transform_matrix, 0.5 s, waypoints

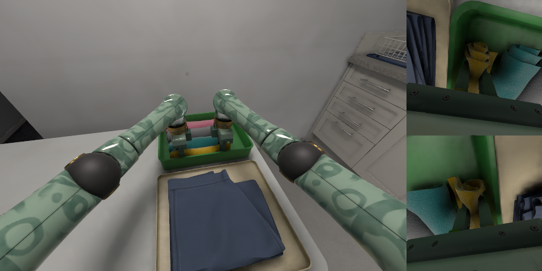R 631 -129 44, -12 2 -99, -99 -7 12, 16. L 618 30 44, -11 -4 -99, 99 7 -11, 17. Base. Head -6 42. Camera 194 -9 527, 74 -8 -67, -11 -99 0
right matrix: 0.069 -0.990 -0.123 0.631 -0.997 -0.072 0.019 -0.129 -0.027 0.121 -0.992 0.044; gripper: 0.016
left matrix: -0.076 0.991 -0.109 0.618 0.997 0.072 -0.038 0.030 -0.030 -0.111 -0.993 0.044; gripper: 0.017
base: 0.000 0.000 0.000
head: -0.106 0.733

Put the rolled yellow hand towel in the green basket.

right matrix: 0.073 -0.997 -0.018 0.639 -0.997 -0.073 0.029 -0.128 -0.030 0.016 -0.999 0.034; gripper: 0.011
left matrix: -0.074 0.997 -0.006 0.628 0.997 0.074 -0.032 0.031 -0.031 -0.008 -0.999 0.035; gripper: 0.010
head: -0.105 0.734
